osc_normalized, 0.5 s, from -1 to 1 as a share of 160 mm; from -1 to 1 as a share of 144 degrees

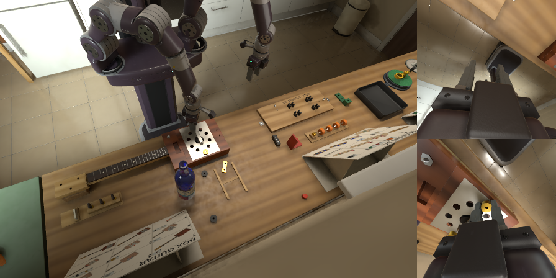R 342 78 75, 0 1 -100, -82 57 0, 23. L 249 428 189, -1 -1 -100, 34 -94 0, 48. Base. Camera 886 -131 948, -44 24 -86, 40 91 5

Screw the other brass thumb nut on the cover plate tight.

[-0.007, -0.003, 0.001, 0.000, 0.001, 0.327, 0.19, 0.000, 0.000, 0.000, 0.000, 0.000, 0.000, -0.01, 0.000, 0.000, 0.000]
